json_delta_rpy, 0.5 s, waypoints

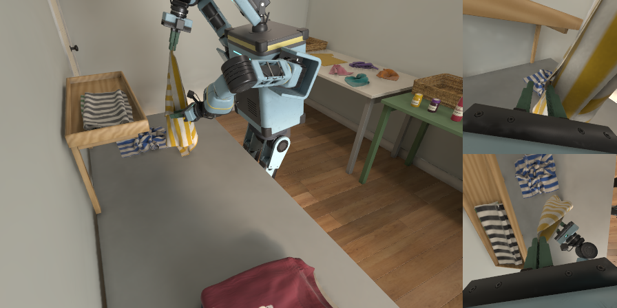R 412 -33 1341, 31 -1 -95, -95 -1 -31, 2. L 446 3 1057, 67 -67 -31, -71 -71 1, 25. Base. Camera 715 1145 1611, -36 -75 -56, -90 44 0

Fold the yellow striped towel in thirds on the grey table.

{"right": {"position": {"x": 0.1, "y": 0.0, "z": 0.1}, "rotation": {"roll": 0.0, "pitch": 0.0, "yaw": -0.1}, "grip": 0.00}, "left": {"position": {"x": 14.6, "y": -10.5, "z": -6.7}, "rotation": {"roll": -0.5, "pitch": 0.2, "yaw": 0.0}}, "base": {"forward": 0.1, "left": 0.0, "turn_left": 0.0}}
